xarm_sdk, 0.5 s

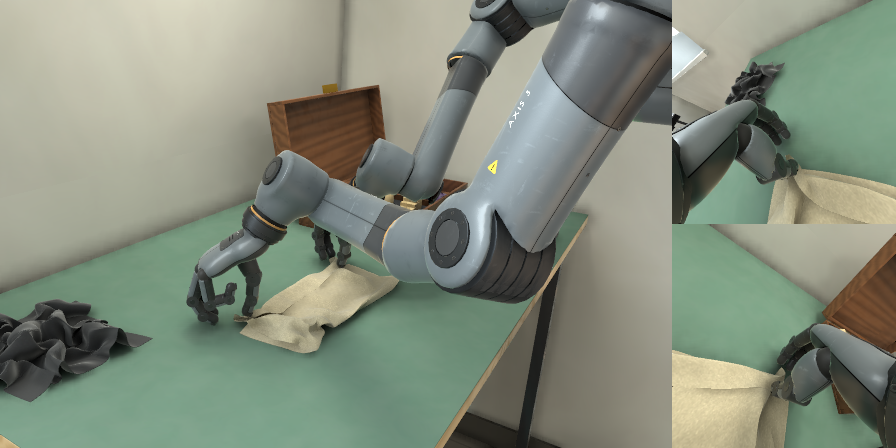R 545 -102 802, 0 -1 -100, 93 -38 0, 27, tips 17 25 123, 26 69 124, 6 69 125, -13 40 66. L 564 165 803, -5 -5 -100, -75 -66 7, 34, tips 17 -22 123, 26 -72 124, 6 -72 124, -13 -40 67. Base. Camera 42 745 1224, 48 -81 -34, -85 -52 4
right.set_servo_cartesian([545.0, -101.6, 802.4, 179.8, 0.2, 68.0])
right.set_gripper_position(242)
right.move_thumb(17.0, 25.1, 123.4)
right.move_index(25.5, 68.8, 124.4)
right.move_middle(5.6, 69.1, 124.5)
right.move_ring(-13.1, 40.3, 66.4)
left.set_servo_cartesian([563.6, 165.1, 802.7, 175.8, -0.1, -48.6])
left.set_gripper_position(297)
left.move_thumb(17.0, -21.8, 123.1)
left.move_index(25.8, -72.0, 124.3)
left.move_middle(5.6, -71.6, 124.2)
left.move_ring(-13.1, -40.3, 66.6)
base.move(0.0, 0.0, 0.0)

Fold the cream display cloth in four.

right.set_servo_cartesian([544.2, -100.9, 802.2, 179.8, 0.2, 68.0])
right.set_gripper_position(127)
right.move_thumb(17.0, 32.3, 123.4)
right.move_index(25.3, 62.1, 124.5)
right.move_middle(5.6, 60.6, 124.6)
right.move_ring(-13.2, 40.3, 65.8)
left.set_servo_cartesian([558.5, 162.8, 801.2, 175.0, -0.2, -48.6])
left.set_gripper_position(200)
left.move_thumb(17.2, -27.5, 123.1)
left.move_index(25.6, -65.3, 124.4)
left.move_middle(5.6, -64.9, 124.3)
left.move_ring(-13.1, -40.8, 66.6)
